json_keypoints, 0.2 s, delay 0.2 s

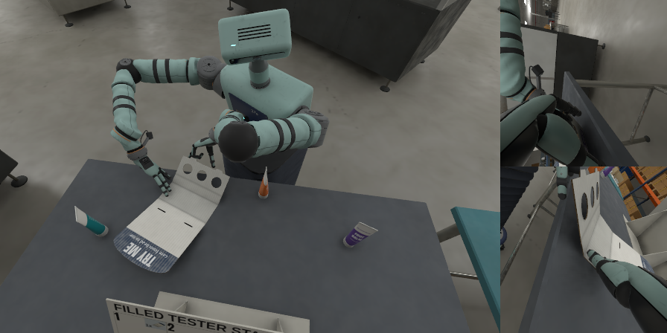R 512 -131 -5, 18 -7 -98, 0 100 -8, 26, tips 47 87 63, 22 121 81, 3 130 84. L 354 -42 35, 51 27 -82, -52 85 -5, 60, tips 12 10 103, 13 -89 104, 5 -36 62. Base. Camera 614 422 735, -44 -37 -82, -67 74 3
{"right": {"points": [491.0, -122.0, 113.0, 512.5, -153.9, -3.0, 512.4, -108.0, -6.5], "thumb": [46.9, 87.2, 62.6], "index": [21.6, 121.5, 80.6], "middle": [2.6, 130.1, 83.7]}, "left": {"points": [292.9, -73.9, 133.1, 333.2, -7.8, 33.0, 375.3, -76.2, 37.0], "thumb": [12.5, 10.2, 103.3], "index": [12.5, -89.1, 103.8], "middle": [5.3, -36.4, 62.5]}, "base": [0.0, 0.0, 0.000]}

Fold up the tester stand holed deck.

{"right": {"points": [491.8, -121.5, 108.9, 513.3, -153.5, -6.9, 513.0, -108.9, -10.6], "thumb": [47.5, 87.0, 62.6], "index": [23.4, 120.5, 81.4], "middle": [4.3, 129.4, 85.3]}, "left": {"points": [293.3, -73.7, 132.8, 333.6, -7.8, 32.6, 375.5, -75.8, 36.6], "thumb": [12.5, 10.3, 103.5], "index": [13.2, -89.3, 103.6], "middle": [5.3, -36.4, 62.6]}, "base": [0.1, -0.1, 0.000]}
